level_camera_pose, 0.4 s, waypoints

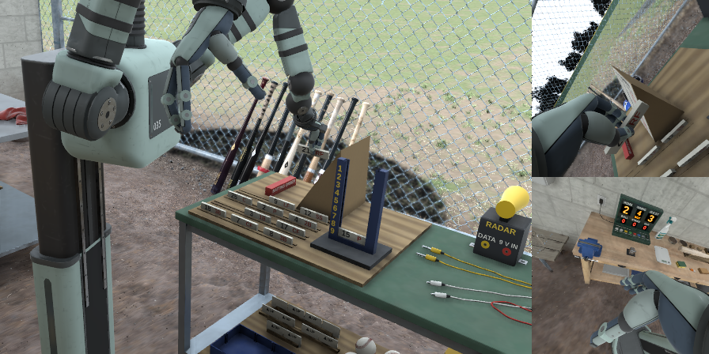R -41 165 628, 44 88 -18, -84 33 -43, 81, tips 13 -10 103, 18 89 104, 3 90 105, -11 90 102. L 176 513 1532, 0 99 13, -57 11 -82, 4, tips 13 -30 105, 18 -47 105, 3 -46 106, -10 -44 103. Base. Camera 766, 2 37 93, 100 -7 0
R490541407544588482416533457081t500500500i500500500m500500500r500500500 L544628633500599513443511418004t500500500i500500500m500500500r500500500 B500500500

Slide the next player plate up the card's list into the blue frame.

R490541407545588482416534457081 L552613614498600506439504421000t500490497i499507497m500504498r500501499 B500501500
